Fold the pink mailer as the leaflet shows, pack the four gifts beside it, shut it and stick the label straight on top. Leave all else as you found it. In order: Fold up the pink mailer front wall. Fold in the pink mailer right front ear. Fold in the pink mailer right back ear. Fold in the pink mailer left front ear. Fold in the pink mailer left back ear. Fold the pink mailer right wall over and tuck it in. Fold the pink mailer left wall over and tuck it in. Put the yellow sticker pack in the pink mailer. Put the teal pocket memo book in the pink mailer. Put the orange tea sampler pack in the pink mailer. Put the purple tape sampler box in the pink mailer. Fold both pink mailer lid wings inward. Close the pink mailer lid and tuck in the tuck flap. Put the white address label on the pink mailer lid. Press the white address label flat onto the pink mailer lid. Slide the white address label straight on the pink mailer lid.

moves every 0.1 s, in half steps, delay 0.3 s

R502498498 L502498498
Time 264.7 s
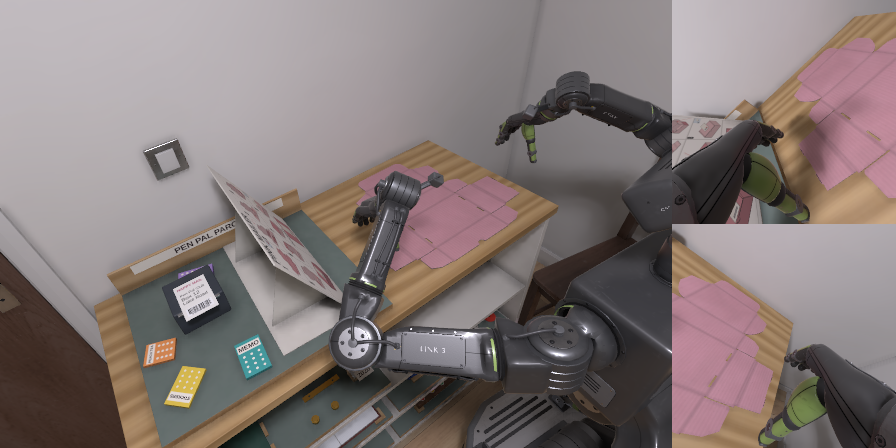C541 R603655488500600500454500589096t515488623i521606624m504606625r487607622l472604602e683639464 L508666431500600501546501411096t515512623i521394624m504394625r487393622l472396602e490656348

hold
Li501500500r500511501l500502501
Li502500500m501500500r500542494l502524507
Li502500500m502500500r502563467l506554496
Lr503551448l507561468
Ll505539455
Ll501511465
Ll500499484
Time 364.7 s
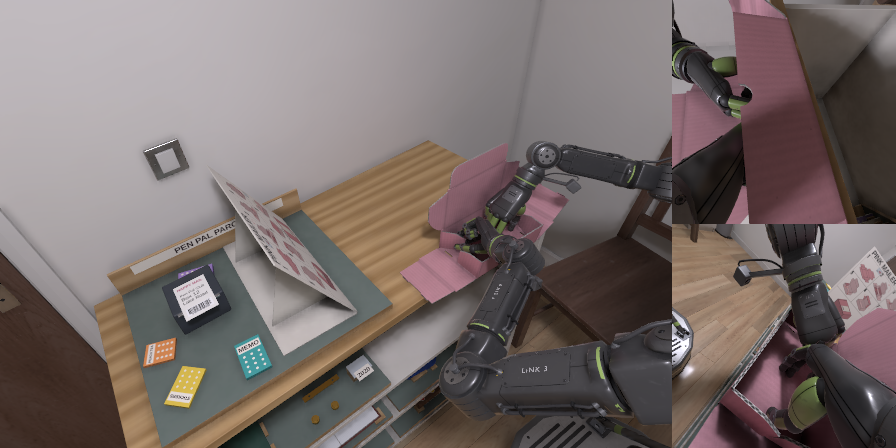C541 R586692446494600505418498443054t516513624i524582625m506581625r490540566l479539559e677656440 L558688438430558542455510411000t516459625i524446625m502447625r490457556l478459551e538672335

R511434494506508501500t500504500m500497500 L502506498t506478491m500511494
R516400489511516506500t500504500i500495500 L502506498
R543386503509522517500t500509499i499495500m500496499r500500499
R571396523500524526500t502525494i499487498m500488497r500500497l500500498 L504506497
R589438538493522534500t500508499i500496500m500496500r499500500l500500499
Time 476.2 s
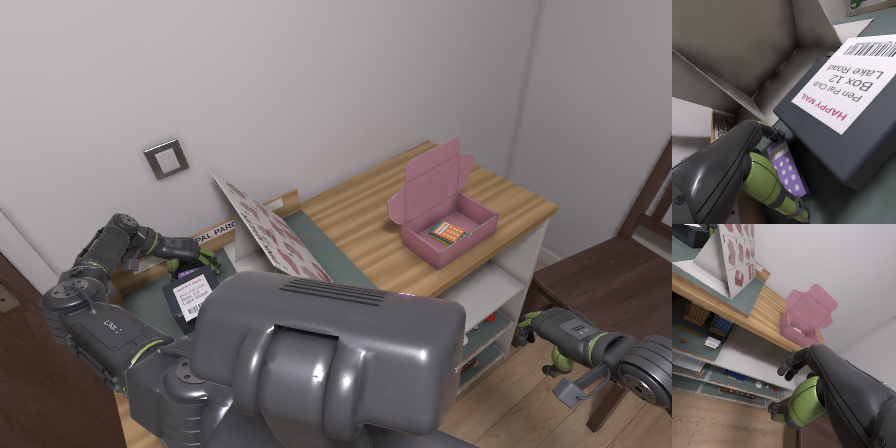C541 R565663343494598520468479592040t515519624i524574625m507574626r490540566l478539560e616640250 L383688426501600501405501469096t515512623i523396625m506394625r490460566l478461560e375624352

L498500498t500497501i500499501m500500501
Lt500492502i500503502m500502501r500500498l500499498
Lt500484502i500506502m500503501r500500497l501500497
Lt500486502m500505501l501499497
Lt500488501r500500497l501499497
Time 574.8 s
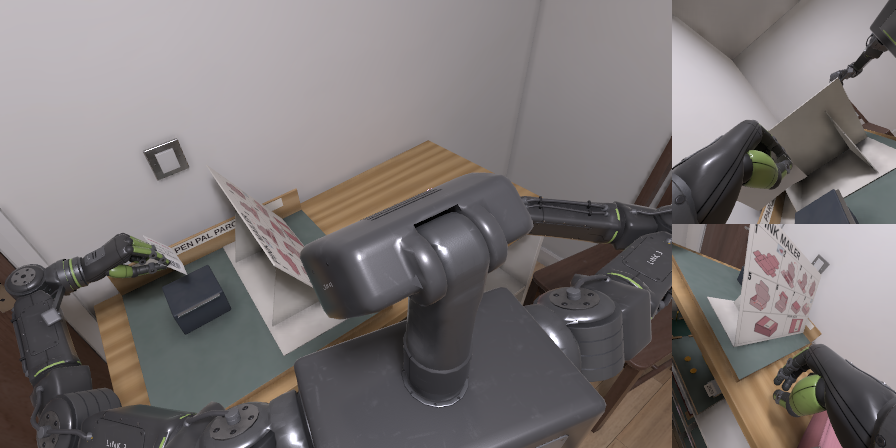C541 R522664401481598510413479544004t515538624i523557626m506556626r490540566l479539560e627630373 L391640392563570535439572467000t516453622i516445625m507455563r490457556l478458551e387642312

L524396498
L524398498
L524396498e496456515
L524398498
L522398498500500498500
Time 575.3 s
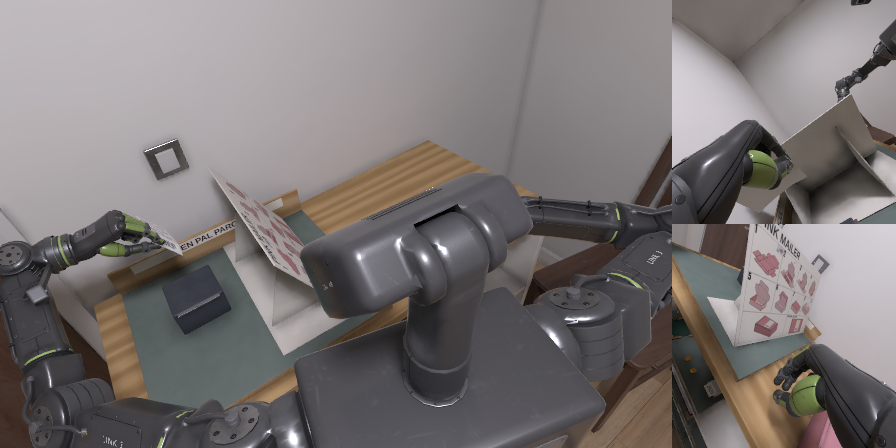C541 R522664401481598510413479544004t515538624i523557626m506556626r490540566l479539560e627630373 L395623392562570535439572467000t516454622i516445625m507455563r490457556l478458551e386637313

L522406498
L516440497
hold
hold
hold
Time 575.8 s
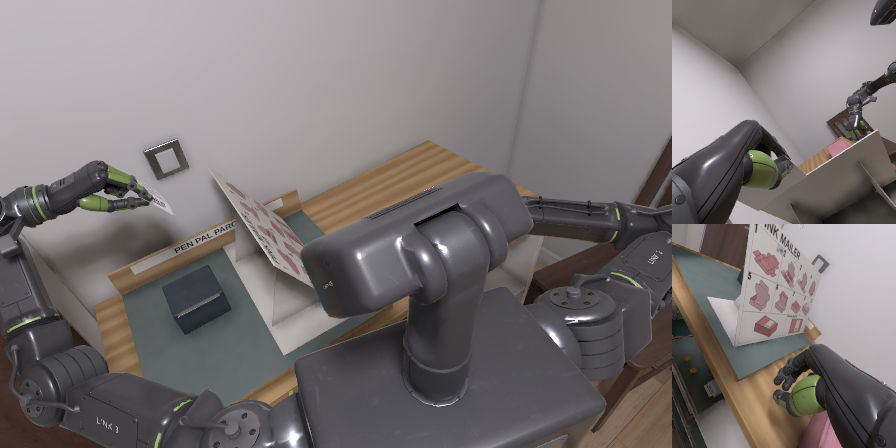C541 R522664401481598510413479544004t515538624i523557626m506556626r490540566l479539560e627630373 L401597392563570535439572466000t516454622i516445625m507455563r490457556l478458551e386625319

hold
hold
Li508535477 B500498500
B499492500
L504496499 B497484501
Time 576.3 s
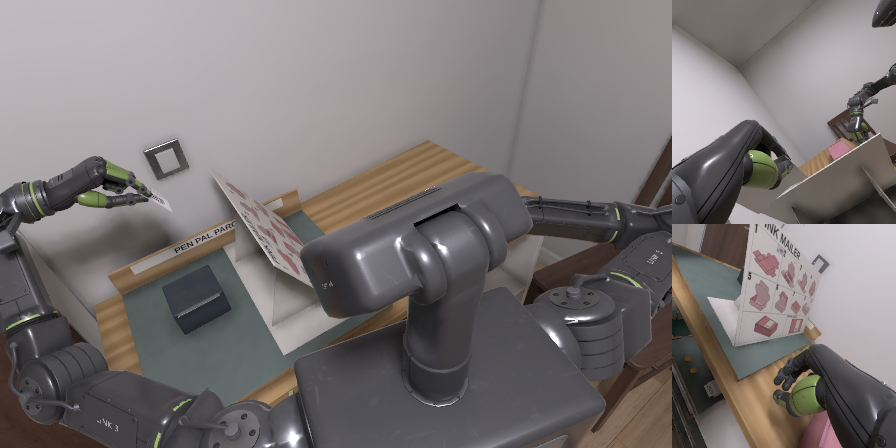C541 R522664401481598510413479544004t515538624i523557626m506556626r490540566l479539560e627630373 L401596392563570535439572466000t516454622i516445625m507455563r490457556l478458551e386624320

B496475501
B495466501
B493458501
B492452501
B491447501
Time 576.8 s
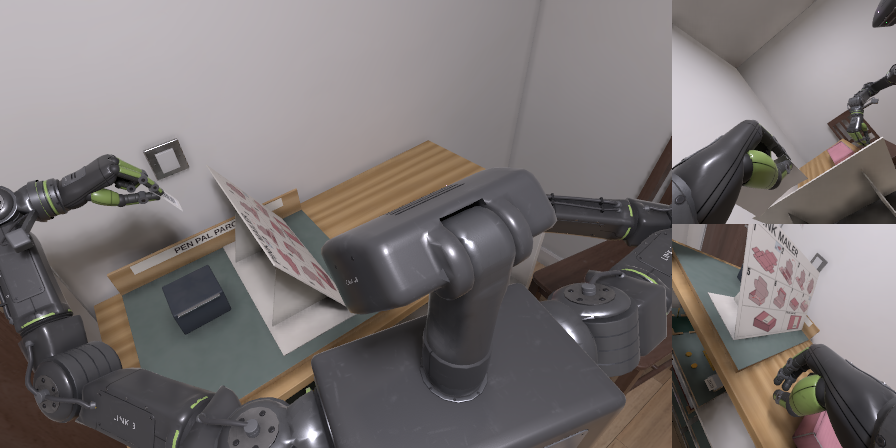C541 R529664402482598510412479544004t515538624i523557626m506557626r490540566l479539560e634630374 L408596393563569535439572466000t516454622i516445625m507455563r490457556l478458551e393624321

B491443502
B490438502
B490435502
Lt504474485 B489434502
B489434502
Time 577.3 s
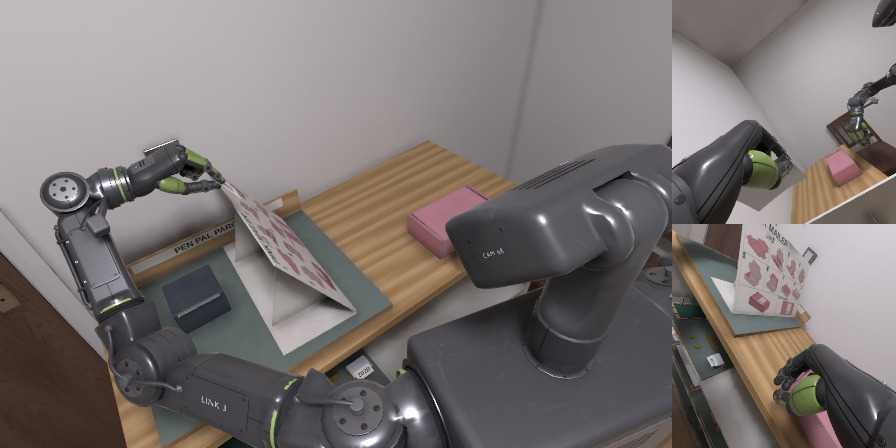C541 R555664407481598510412479543004t515538624i523557626m506557626r490540566l479539560e660630379 L434596396563569535439572466000t516454622i516445625m507455563r490457556l478458551e420624324

B489434502
B490436502
B490439501
B491443501
B492447501
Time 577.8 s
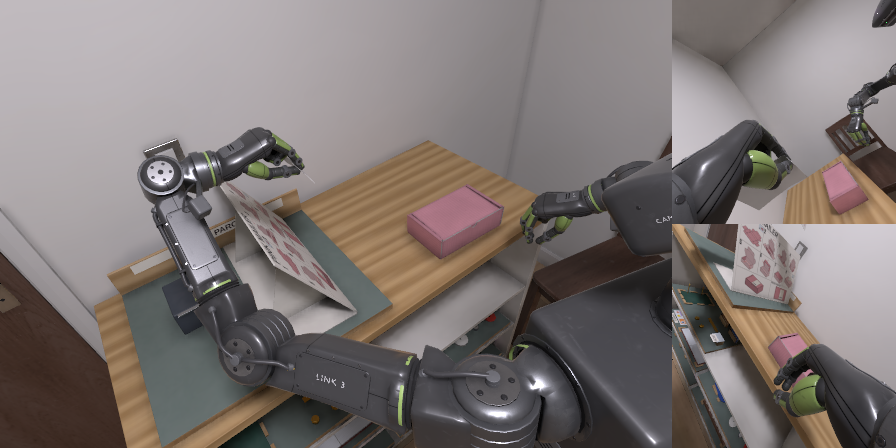C541 R594664414481598509412479543004t515538624i523557626m506557626r490540566l479539560e696630386 L473596402562570536440572465000t516454622i516446625m507455563r490457556l478458551e456624330

B493453502
B494461501
B495468501
B496476501
B497485501
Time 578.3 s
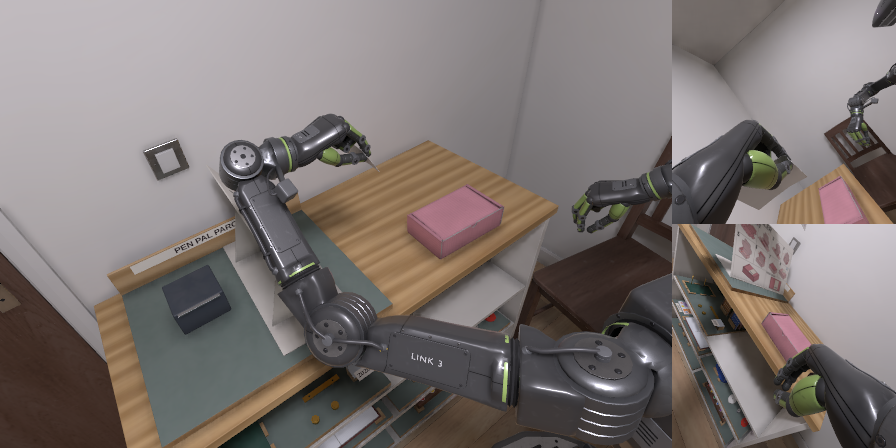C541 R620664419481598509412479542004t515538624i523557626m506557626r490540566l479539560e726630392 L500596407562570536440572465000t516454622i516446625m507455563r490457556l478458551e486624335

B499493500
Lt504474486
hold
hold
hold
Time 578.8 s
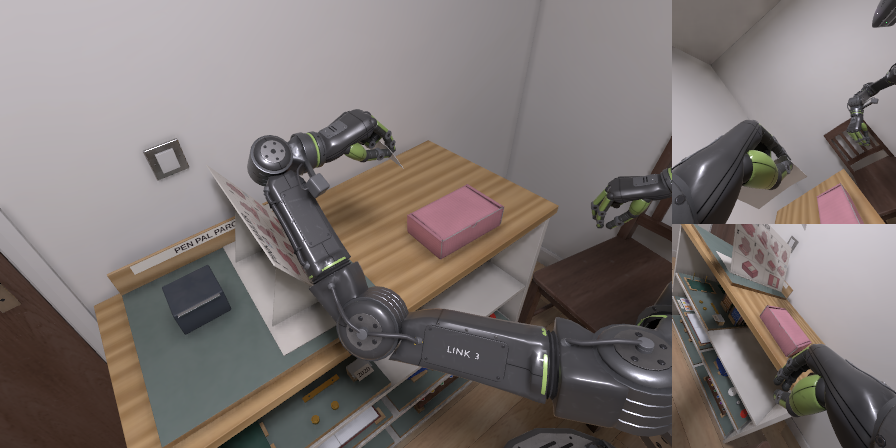C541 R632664421481598509412479542004t515538624i523557626m506557626r490540566l479539560e737630395 L511596409562570536440572465000t516454622i516446625m507455563r490457556l478458551e497624336

hold
R457498537506496499500 L536530523
R411496575512494498500 L566566548500502500500
R389496589514492498500 L575582563
R389494589514492498500 L574580559502502498500
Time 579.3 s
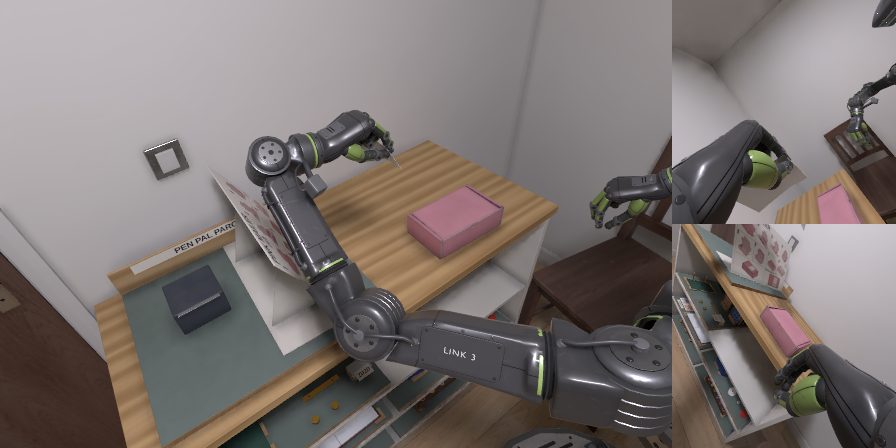C541 R630664422481598510412479542004t515538624i523557626m506556626r490540566l479539560e737630395 L511597409562569536440572465000t516454622i516446624m507455563r490457556l478458551e497624336

R392492586514492498500e387508563 L577578552e517552516
R396492586516492499500e389498552 L577574550502502500500e521544519
R396490586516492499500 L577574552502502500500e525540528
R395492588516494499500 L578578556
R393492588516494499500 L578580556500502500500
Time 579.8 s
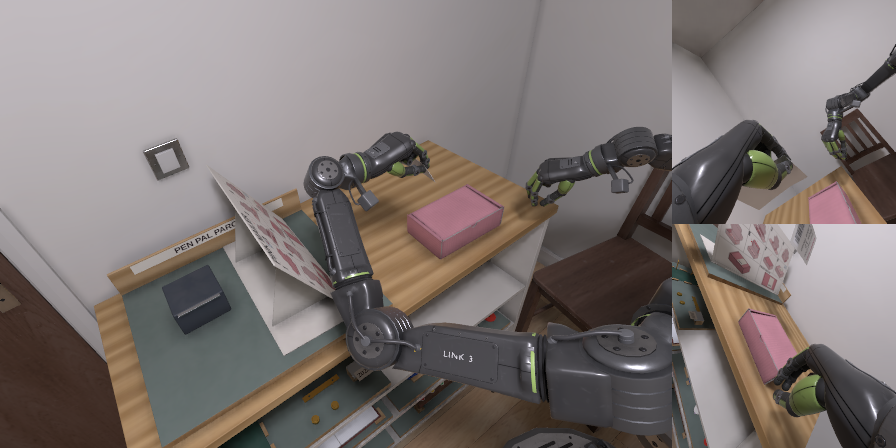C541 R601664446482596520408477533004t515538624i523557626m506557626r490540566l479539560e708638416 L532619425564569535440573467000t516454622i516446624m507455563r490457556l478458551e501639339

R400492581514492500500 L578578554502502500500
R439492548510496500500 L578576554502502498500
R482494515 L578576554
L580576554502502500500e550524545
L575570549e549520543
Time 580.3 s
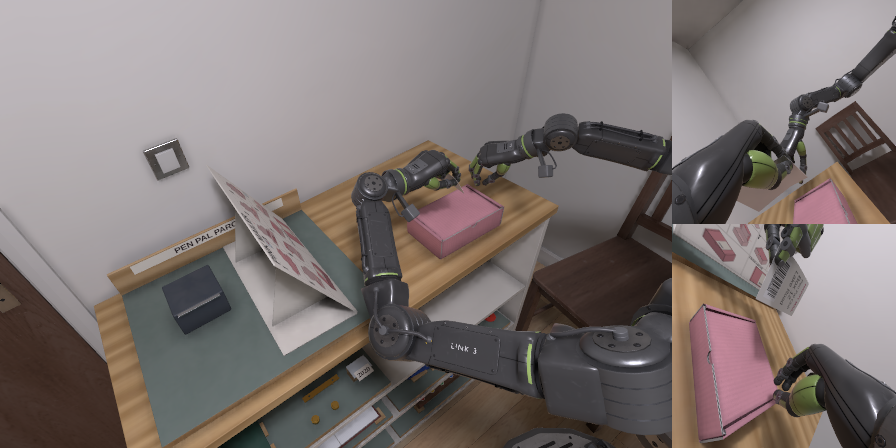C541 R573663469482594529406475524004t515538624i523557626m506557626r490540566l479539560e677635424 L553641441565568534440574469000t516454622i516446624m507455563r490457556l478458551e510650348

R502498500 L545542529
hold
L498498498
Lt503475486i508535476
hold
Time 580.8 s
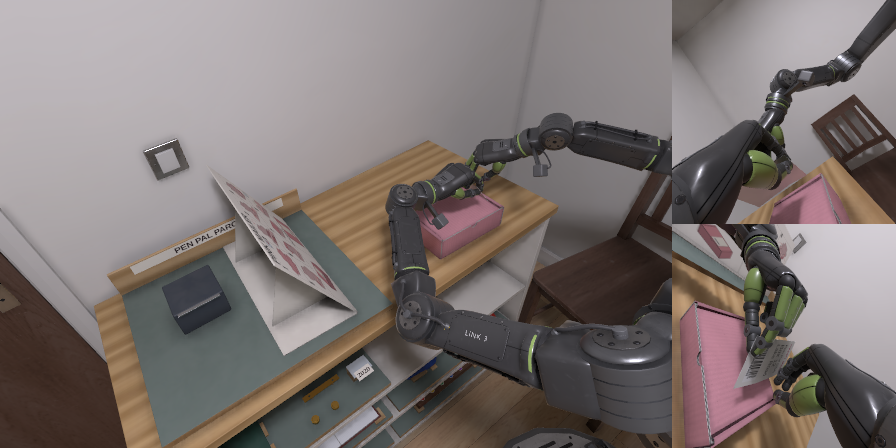C541 R573662471482593531406474524004t515538624i523557626m506557626r490540566l479539560e674635424 L569657452566567534440574470000t516454622i516446624m507455563r490457556l478458551e522658358

hold
hold
hold
L499496496
hold
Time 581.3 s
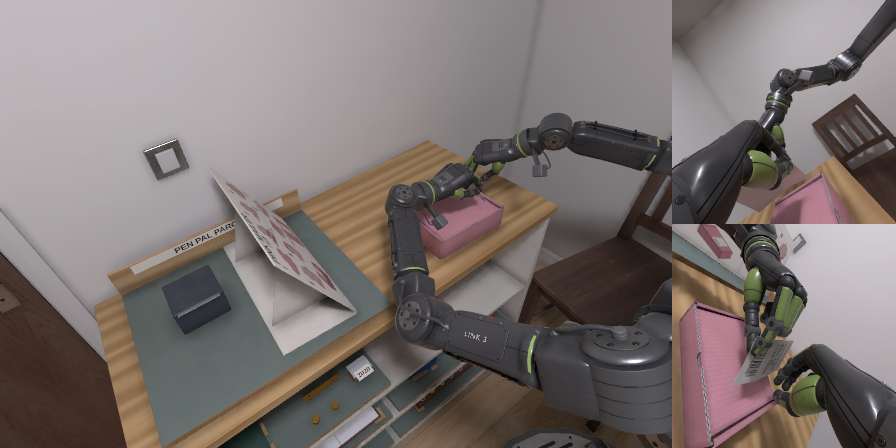C541 R572662470482593531406474524004t515538624i523557626m506557626r490540566l479539560e674635424 L569657452566567534440574470000t516455622i517446624m507455563r490457556l478458551e522658358

hold
hold
L503516493507498493500
L502534489512496486500
L502538489512496486500
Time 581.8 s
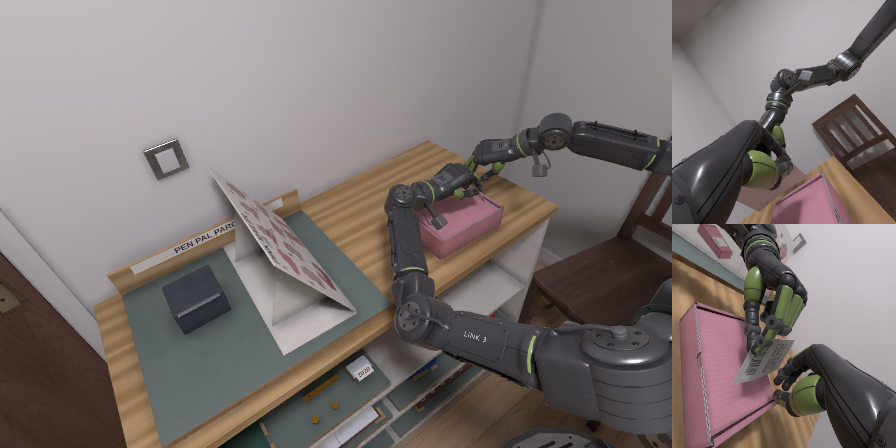C541 R572662470482593531406474524004t515538624i523557626m506557626r490540566l479539560e674635424 L569657452566567534440574470000t516455622i517446624m507455563r490457556l478458551e522658358

L503530493508496489500
L503524495505498493500
L503520495
L499516494
L495516493
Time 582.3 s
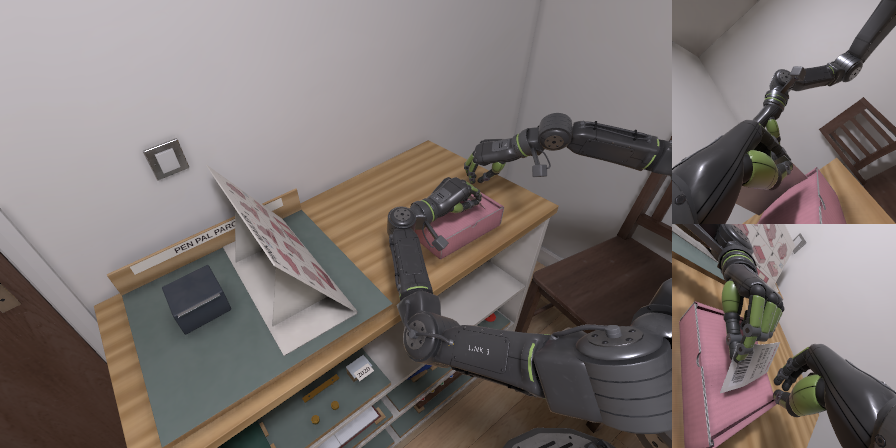C541 R572662470482593531406474524004t515538624i523557626m506557626r490540566l479539560e674635424 L569665451571557541449582474000t516455622i517446624m507455563r490457556l478458551e525666354

L493514493
L493512493
L495510495
L495510495
hold
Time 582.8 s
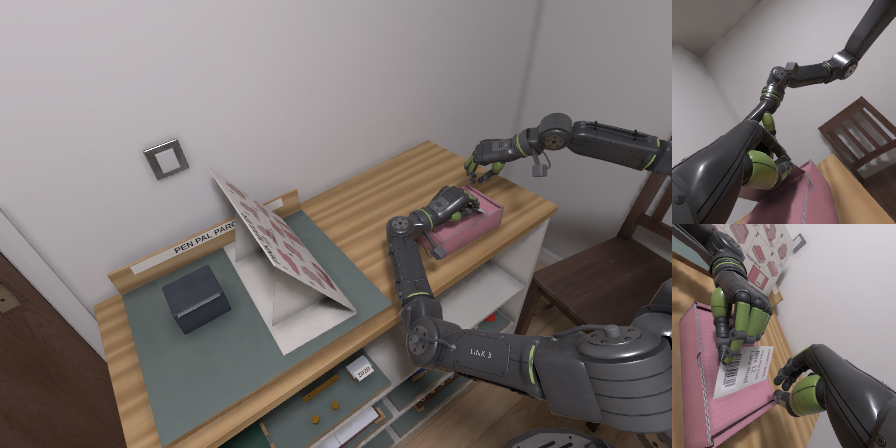C541 R572662470482593531406474524004t515538624i523557626m506557626r490540566l479539560e674635424 L568670450571556542450583475000t516455622i517446624m507455563r490457556l478458551e526669353

hold
Lt504475487i508535476
hold
L500498498
L496498501500504500500
L490498504500506500500
